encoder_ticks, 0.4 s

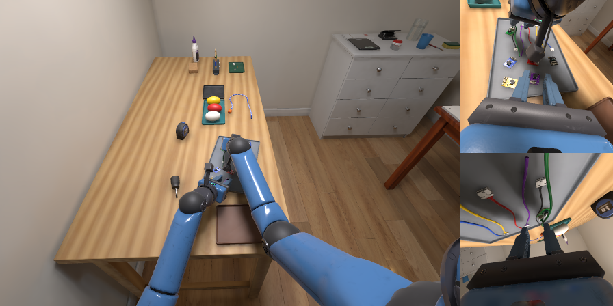R joints -8 33 68 -9 -52 28, 795 -145 46, 77 -1 -64, 21 95 23, 30. L joints -26 11 96 12 -50 166, 609 -87 40, 68 -52 -51, -61 -79 0, 30. Torso joints 580. Camera 110 -15 707, 69 -13 -72, -18 -98 0
1960,2426,2827,1951,1460,2369,30,1749,2174,3145,2190,1484,3938,30,580

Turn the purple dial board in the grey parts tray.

1960,2450,2785,1885,1457,1881,30,1749,2174,3144,2190,1485,3938,30,580
